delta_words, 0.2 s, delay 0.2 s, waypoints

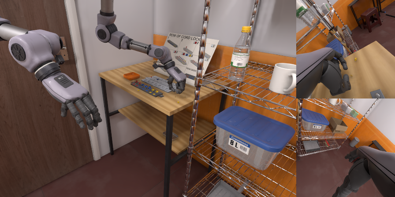R -205 303 478, 0 100 0, 94 0 -35, 96, tips 15 -12 123, 26 105 124, 5 106 125, -16 106 122, -40 102 103. L 147 443 934, 0 100 0, -76 0 65, 4, tips 15 -33 109, 22 -60 110, 5 -44 74, -11 -40 66, -27 -37 59. Base. Camera 1273, 0 45 89, 100 1 0

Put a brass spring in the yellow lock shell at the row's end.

R right 0 tipaway 0t500500500i500500500r500500500 L down 17 tipaway 0 open 1t500501500i499500500m500500500r500500499l500500500 B500500500
